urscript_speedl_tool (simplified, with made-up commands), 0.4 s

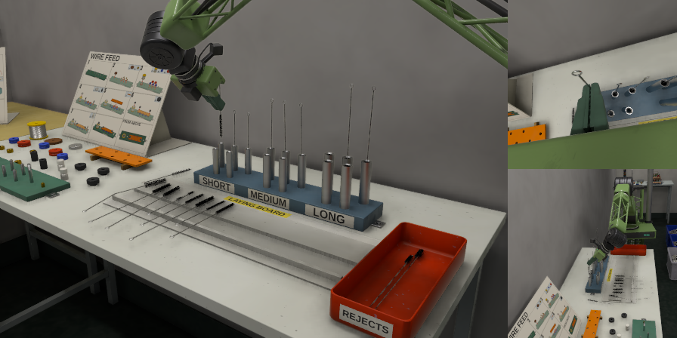R -79 247 1139, 42 71 56, 80 0 -60, 0. Base. Camera 1206, 0 33 94, 100 1 0

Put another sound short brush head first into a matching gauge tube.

speedl(in_tool([-0.050, -0.001, 0.050, 0.00, 0.00, 0.00]), a=5)
rq_move(255)
set_base([0.000, 0.000, 0.000])
